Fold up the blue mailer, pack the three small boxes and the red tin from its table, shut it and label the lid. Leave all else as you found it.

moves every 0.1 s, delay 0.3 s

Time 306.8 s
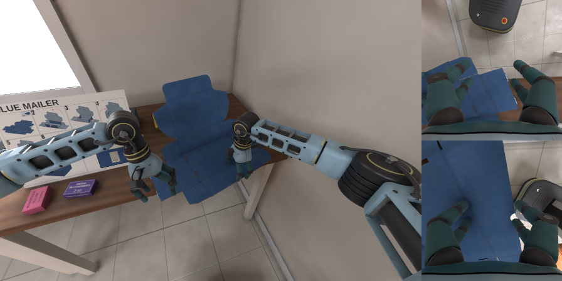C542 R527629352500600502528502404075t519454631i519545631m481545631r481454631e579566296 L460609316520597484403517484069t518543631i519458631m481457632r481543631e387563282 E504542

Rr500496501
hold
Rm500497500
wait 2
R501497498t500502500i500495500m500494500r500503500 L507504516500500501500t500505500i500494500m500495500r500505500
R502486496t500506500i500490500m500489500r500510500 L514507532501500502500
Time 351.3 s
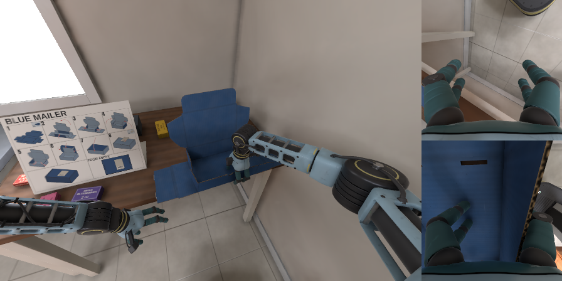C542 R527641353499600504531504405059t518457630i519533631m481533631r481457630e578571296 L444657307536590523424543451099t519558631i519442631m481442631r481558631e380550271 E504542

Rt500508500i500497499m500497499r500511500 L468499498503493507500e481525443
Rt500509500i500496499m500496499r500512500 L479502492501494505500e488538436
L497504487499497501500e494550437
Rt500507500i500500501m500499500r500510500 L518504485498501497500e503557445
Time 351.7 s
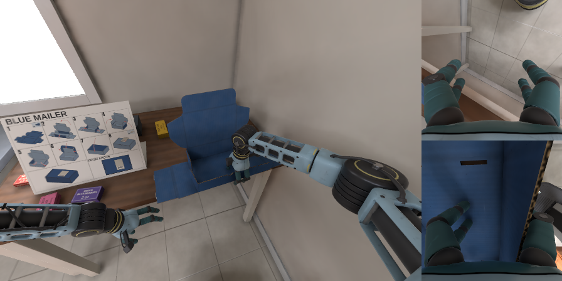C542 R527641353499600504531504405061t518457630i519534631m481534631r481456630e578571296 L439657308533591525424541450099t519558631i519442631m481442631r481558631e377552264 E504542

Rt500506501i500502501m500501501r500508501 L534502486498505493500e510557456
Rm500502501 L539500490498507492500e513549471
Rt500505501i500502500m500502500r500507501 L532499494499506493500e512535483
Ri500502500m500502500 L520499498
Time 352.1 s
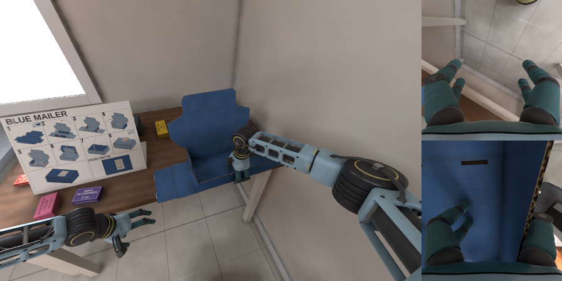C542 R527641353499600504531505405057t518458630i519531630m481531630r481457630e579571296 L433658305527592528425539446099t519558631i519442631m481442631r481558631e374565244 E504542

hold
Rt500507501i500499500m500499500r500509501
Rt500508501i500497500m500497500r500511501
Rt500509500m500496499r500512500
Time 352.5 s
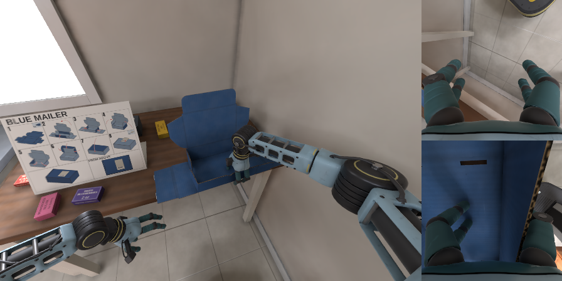C542 R527641353499600504531504405060t518457630i519533631m481533631r481456630e578571296 L444658302536590525425544451099t519558631i519442631m481442631r481558631e377579236 E504542

hold
Rt500508500i500500499m500499500r500511500
Rt500507501i500501500m500501501r500509501
Rt500506501
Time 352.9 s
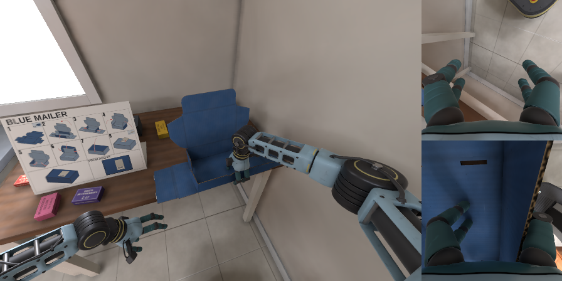C542 R527641353499600504531505405059t518457630i519532631m481532631r481456630e578571296 L445658302537590524425544451099t519558631i519442631m481442631r481558631e378580236 E504542

Ri500502501m500502501r500508501 L499500507
Rt500506501i500502500m500502500r500508501 L496500519500500499500
L494499530501499499500
L493496535501499498500
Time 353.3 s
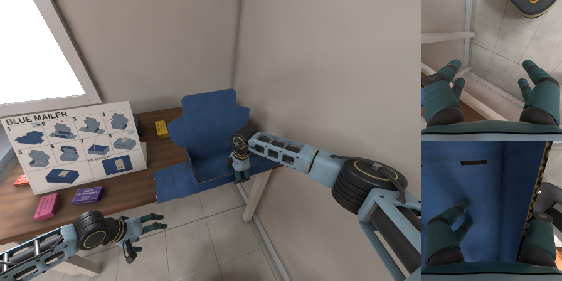C542 R527641353499600504531504405059t518457630i519532631m481532631r481457630e578571296 L445658302537590524425544451099t519558631i519442631m481442631r481558631e378580236 E504542

Rt500507501i500499500m500499500r500510501 L494490531
Rt500509500i500497499m500496499r500512500 L497480521501502499500
Ri500496499r500513500 L500472513501505500500t500496501i500504501m500505501r500496501
Ri500497500r500512500 L503466510501510500500t500492502i500510502m500510502r500490502
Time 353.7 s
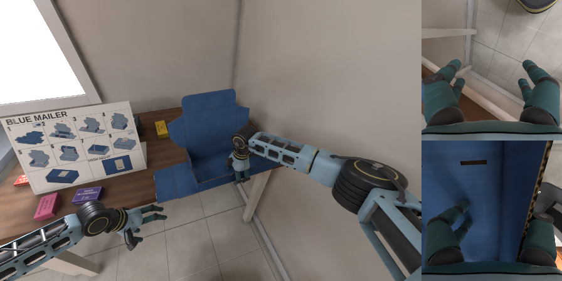C542 R527641353499600504531504405061t518457631i519534631m481534631r481456631e578571296 L442658311538589525426546451099t519558631i519442631m481442631r481558631e379582239 E504542

Rt500507500i500499500m500499500r500510500 L506464511500513500500t500488502i500517502m500516502r500483502
Ri500502501m500501501r500509501 L509462515500515500500t500484501i500524501m500523501r500476501
Rt500506501m500502501r500508501 L512460520499514501500t500485499i500523499m500521499r500477499
Rt500505501i500503501m500502501 L514458527499511501500t500487498i500519497m500518497r500481497
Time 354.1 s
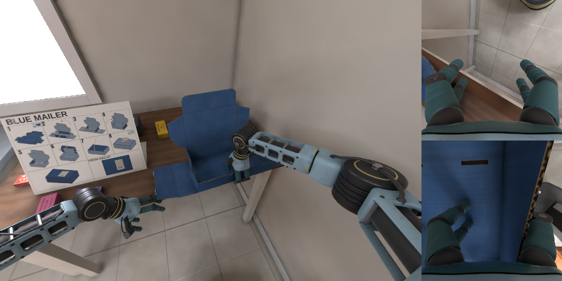C542 R527641353499600504531505405057t518458630i519531630m481531630r481457630e578571296 L442649315540589523423546456088t519552632i519448632m481449632r481552632e378580243 E504542

Ri500502500m500502500r500507501 L515457532499508502500t500510498i500485498m500481497r500515498
Ri500502500 L515457536499505502500m500470498
L520458535499504502500t500506500i500487499m500476498r500513499
Rt500507501i500499500m500499500r500510501 L527461533499502502500t500503500i500493499m500481496r500507499
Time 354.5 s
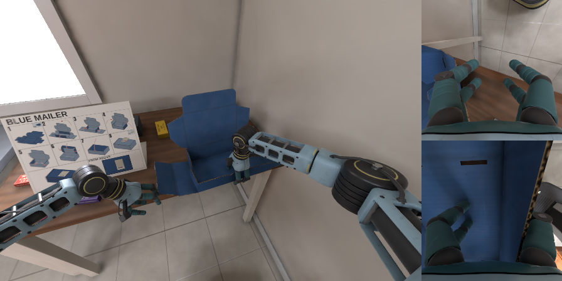C542 R527641353499600504531504405059t518457630i519532631m481533631r481456630e578571296 L445637320542589517418546466049t519536632i519471632m481473632r481530632e378580249 E504542

Rt500509500i500497499m500497499r500512500 L534464530499501502500
Ri500496499m500496499 L539467528
L544472525500500502500m500496500
Rt500507500i500499500m500499500r500510500 L549479522m500499501
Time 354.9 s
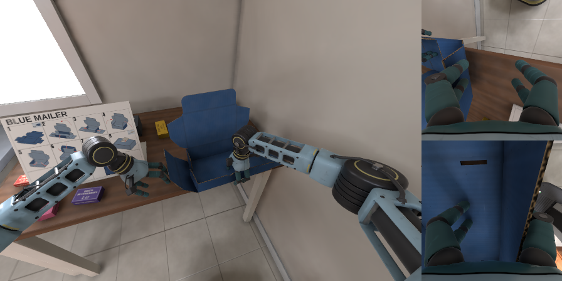C542 R527641353499600504531504405061t518457631i519534631m481534631r481456631e578571296 L452622333541590514415543470076t519546631i519454631m481447630r481546631e385588262 E504542

Rt500506501i500502501m500501501r500508501 L552488519m500501501
Rt500505501m500502501 L551496518m500502501
Ri500503501m500502501r500507501 L546505516m500503501
Ri500502500m500502500 L540514514m500503501
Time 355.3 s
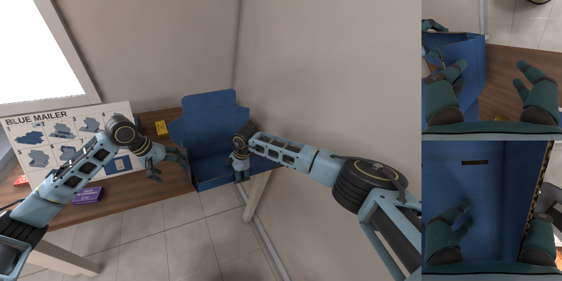C542 R527641353499600504531504405057t518458630i519531630m481531630r481457630e578571295 L465614340539591513414541470079t519548631i519453631m481444629r481548631e397591277 E504542

L532521511500500503500m500502501
Rr500507501 L524526507498500506500m500501500
Rr500508501 L514528504497500510500t500498500i500504500m500503500r500496500
Rt500507501i500499500m500498500r500509501 L505527501496500513500t500493500i500510500m500510500r500490500
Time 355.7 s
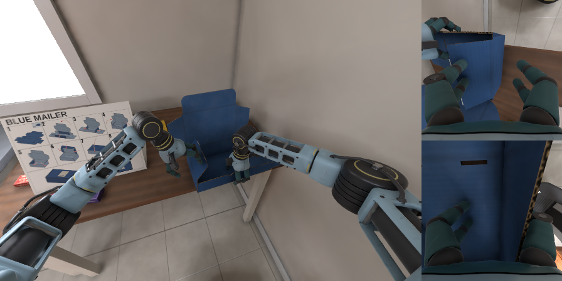C542 R527641353499600504531504405061t518457630i519534631m481534631r481457630e578571296 L480615346539591513414541470079t519548631i519453631m481450631r481548631e408593287 E504542

Ri500497500r500510501 L500521500496500512500t500489500i500517500m500517500r500483500
Rt500508501m500497500r500511501 L498513500t500501500i500500501m500502500r500502500
Rt500508500r500512500 Lt500504500i500496500m500497500
Rr500510500 Li500492500m500493500
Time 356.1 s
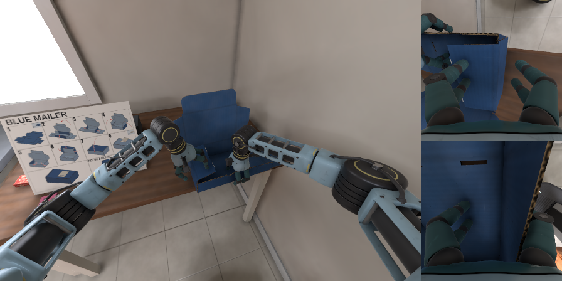C542 R527641353499600504531504405061t518457630i519534631m481534631r481456630e578571296 L484624347529595510410531469072t519544631i519456631m481455631r481542631e415594290 E504542

Rt500507500i500501500m500501500r500509500 L500502500i500494500m500495500
Rt500506501r500508501 L500502500500500501500i500496500
Rt500505501i500502500m500502500
Ri500502500r500507501 L501501500t500499500r500499500
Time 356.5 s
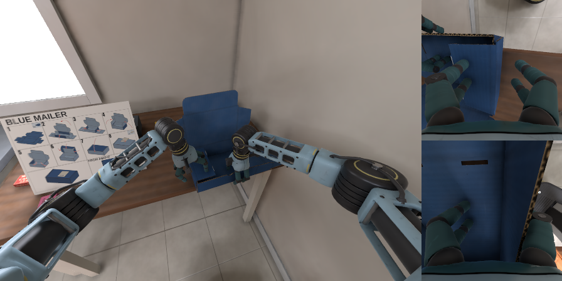C542 R527641353499600504531505405058t518458630i519532631m481532631r481457630e578571295 L483626347525596508409526468075t519545631i519454631m481454631r481545631e417593291 E504542

Ri500504500m500504500r500506501 L501504500499500502500t500498500i500504500m500505500r500497500
Rt500505501i500504500m500504500 L502507499498500504500t500496500i500505500r500496500
Rm500503500r500507501 L502510499498499506500t500495500m500506500r500495500
Rt500508501i500498500m500498500r500511501 L502511499498499507500t500494500i500507500m500507500r500494500
Rt500512500i500491499m500491499r500516500 L502511499497500508500t500495500i500513500m500513500r500495500
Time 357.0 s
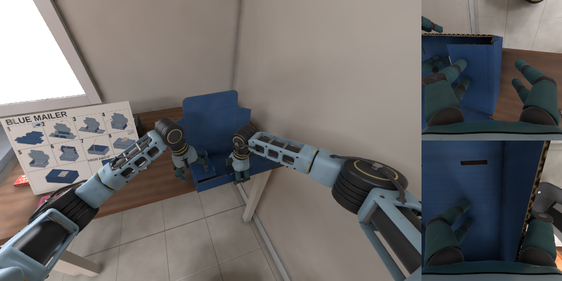C542 R527641353499600504531504405061t518457630i519534631m481534631r481456630e578571296 L483626347524597508409526468077t519545631i519452631m481452631r481545631e417593291 E504542

Rt500513500i500489499m500489499r500519499 L503510499497500508500t500495500m500513500r500495500
Rm500492499r500517499 L503509500497500508500t500495500i500499500m500499500r500495500
Rt500510500i500496500r500514500 L502507499498500506500t500495500r500494500
Rt500508500i500499500m500499500r500511500 L501507499498500505500t500495500r500495500
